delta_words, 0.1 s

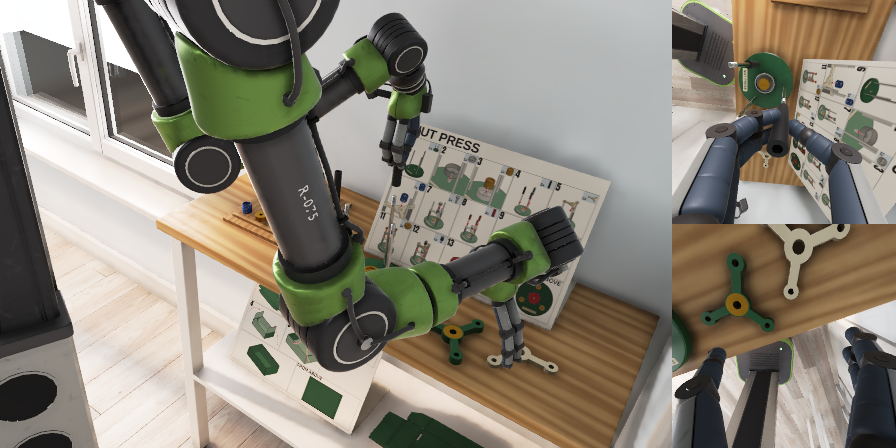R 277 671 734, 0 100 0, 63 0 -78, 126, tips 0 -75 146, 12 74 147, -12 74 147. L 151 493 991, 0 100 0, 55 1 83, 6, tips 0 11 145, 12 -12 146, -12 -12 146. Base. Camera 770, 4 55 84, 100 -7 0

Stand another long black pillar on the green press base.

R right 0 tipaway 0i500500500 L down 10 away 2 tipnear 1 close 6t500490496i500507497m500511495 B500500500
